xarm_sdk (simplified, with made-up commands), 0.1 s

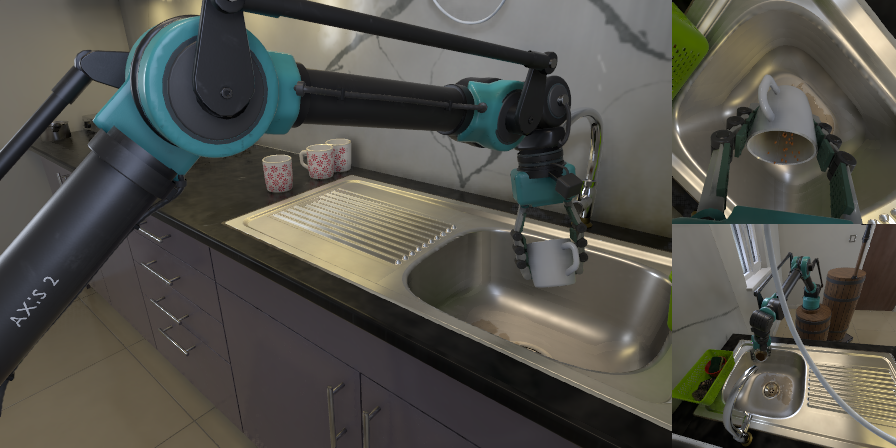R 953 351 75, 16 -18 -97, -97 18 -19, 64. Camera 614 -264 441, 0 91 -41, 100 -2 -5
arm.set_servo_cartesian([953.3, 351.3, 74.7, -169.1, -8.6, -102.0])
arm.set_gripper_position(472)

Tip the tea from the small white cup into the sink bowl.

arm.set_servo_cartesian([949.2, 353.9, 77.5, -171.6, -0.5, -105.8])
arm.set_gripper_position(401)
